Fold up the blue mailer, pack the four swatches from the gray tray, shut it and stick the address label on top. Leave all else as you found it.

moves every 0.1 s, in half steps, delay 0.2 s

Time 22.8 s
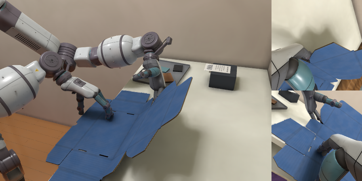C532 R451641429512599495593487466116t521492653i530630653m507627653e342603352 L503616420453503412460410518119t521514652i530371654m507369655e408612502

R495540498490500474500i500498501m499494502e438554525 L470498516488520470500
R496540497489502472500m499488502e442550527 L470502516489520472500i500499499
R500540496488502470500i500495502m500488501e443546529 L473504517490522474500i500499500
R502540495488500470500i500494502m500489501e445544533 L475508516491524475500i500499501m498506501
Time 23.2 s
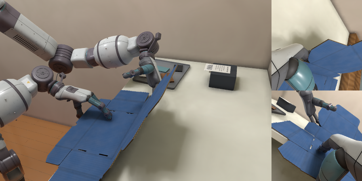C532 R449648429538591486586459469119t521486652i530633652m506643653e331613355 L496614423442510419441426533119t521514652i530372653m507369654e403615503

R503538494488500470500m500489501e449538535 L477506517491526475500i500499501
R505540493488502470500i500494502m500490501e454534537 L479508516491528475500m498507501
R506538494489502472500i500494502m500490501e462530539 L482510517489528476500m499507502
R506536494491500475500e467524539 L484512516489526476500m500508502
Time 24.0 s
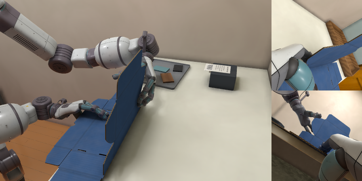C532 R452655428575560473556420480119t521486652i530631653m506633654e313627368 L486617431424526440436460565119t521514652i530372654m504370655e403614504

Rm500490501 L485516518493528474500m502506501e513480520
Ri500494502m500490501 L484518516493528474500e514478525
L483518514495526475500m502506501e513474532
Rm500490502 L482520512497526474500m502506501e509480525
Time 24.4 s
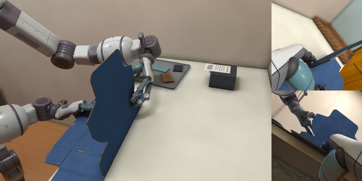C532 R452655428576559473556419480119t521486652i530629653m506631654e313627369 L483620435419535453443474578119t521514652i530372654m504370655e405611509

L483516507501524472500m502506501
L488512502507522471500
L488512500507520471500
L489516501502518471500
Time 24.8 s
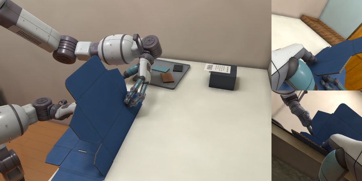C532 R452655428576559473556419480119t521486652i530629654m506631654e313627369 L479624438421552468456488589119t521514652i530372654m506371655e407606514

L493522504493518474500m501504500
L498526508479518479500m500502500
L500530509472518483500
Ri500494501m500489501 L502532508472518486500m499500500
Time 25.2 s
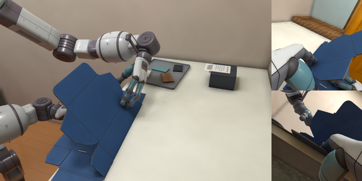C532 R452655428576559473556419480119t521486652i530629654m506631655e313627369 L478627439431569478467497594119t521514652i530372654m507373655e406606516

L504532507474518482500e500506491
L503534505475516480500m499499500e501494506
Ri500495501 L503532505479516482500i500498499m499499500e503496505
Ri500496501 L500530504484514488500m499499500e503502494
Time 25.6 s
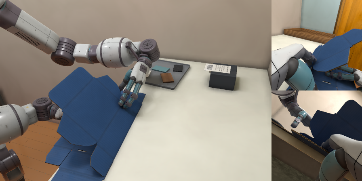C532 R452655428576559473556419480119t521486652i530629654m506631655e313627369 L478633441438573471480521596119t521514652i530372654m507373655e405609513

Ri500497500 L498524501492508493500i499500500m499499501
Ri500498500 L497524499496504497500t493500500
Ri500499500 Lt490500499m499499500
Ri500500499 Lt488500499
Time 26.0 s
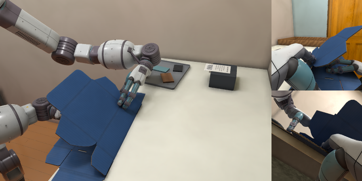C532 R452655428576559473556419480119t521486652i530628654m506630655e313627369 L479635441443575467491534594119t529514652i530370653m506371655e406608513

Rm500490501 Lt486501499i500502501m499500500
R505518493501502506500i500501499 Lt485502498i500503501
Lt484502498i500504501
Ri500502499 Lt483502498
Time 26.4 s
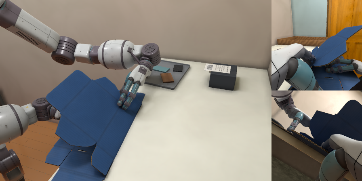C532 R452655428576559473556419480119t521486652i530629654m506630654e313627369 L479636441443576468492534594119t529512653i530368653m506369654e406608513

Lt482503498i500505502
R504510495i500502498 Lt481502497
R499488498i500503498e473514517 Lt480502497i500506502m500501501
R487470493506502506500e457520513 Lt479502497
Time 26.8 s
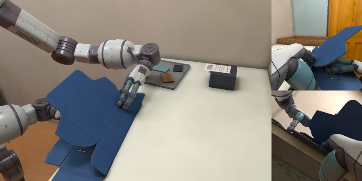C532 R452656428576559473556419480119t521486652i530630653m506631654e313627369 L479635441443576468491533594119t528513652i530368652m505369654e406608513

R453470478518498499500i500504498 Lt478502497i499506502m501501500
R427480463530496492500i500502499m500503500 Lt477501497
R417490452536494491500m500508499e405512436 Lt476501497i498505502
R424490453535494490500i500502499m500509499e412504437 Lt478501497
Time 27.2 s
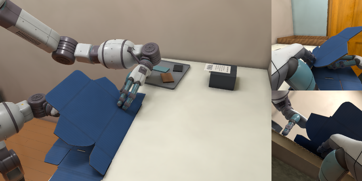C532 R447651427575561477557421476118t521486652i530628654m506621655e304630368 L479635441442576469491532594119t526514652i531369653m505370655e406608513

R447492454535498490500e431500449 Lt478500496
R470492455538500490500e448500465 Lt481500497
R484490454536502491500e458498473 Lt479499497
R487492457536502491500e462498477 Lt479498497i499501501
